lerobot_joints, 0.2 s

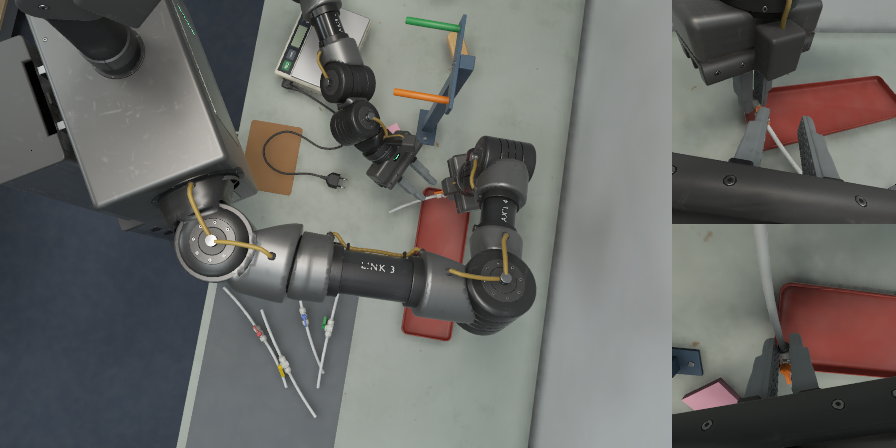R joints 88 36 -112 96 -68 -2 -18, 507 -283 57, -4 1 -100, -20 -98 0, 13. L joints 53 -4 -95 93 -5 -50 -113, 442 -256 104, 47 -73 -50, -84 -55 0, 30. Torso joints 796. Base. Camera 196 -361 1175, 4 9 -99, 93 -37 1
{"right_j1.pos": 87.6, "right_j2.pos": 36.1, "right_j3.pos": -111.9, "right_j4.pos": 96.3, "right_j5.pos": -67.6, "right_j6.pos": -2.3, "right_j7.pos": -18.5, "right_grip.pos": 11, "left_j1.pos": 53.1, "left_j2.pos": -3.8, "left_j3.pos": -95.2, "left_j4.pos": 93.1, "left_j5.pos": -4.7, "left_j6.pos": -49.5, "left_j7.pos": -113.0, "left_grip.pos": 27, "t1.pos": 796.4, "forward.pos": 0.0, "left.pos": 0.0, "turn_left.pos": 0.0}

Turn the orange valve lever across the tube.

{"right_j1.pos": 87.6, "right_j2.pos": 36.1, "right_j3.pos": -111.9, "right_j4.pos": 96.3, "right_j5.pos": -67.6, "right_j6.pos": -2.3, "right_j7.pos": -18.5, "right_grip.pos": 0, "left_j1.pos": 53.1, "left_j2.pos": -3.8, "left_j3.pos": -95.2, "left_j4.pos": 93.1, "left_j5.pos": -4.7, "left_j6.pos": -49.5, "left_j7.pos": -113.0, "left_grip.pos": 27, "t1.pos": 796.4, "forward.pos": 0.1, "left.pos": 0.0, "turn_left.pos": 0.0}
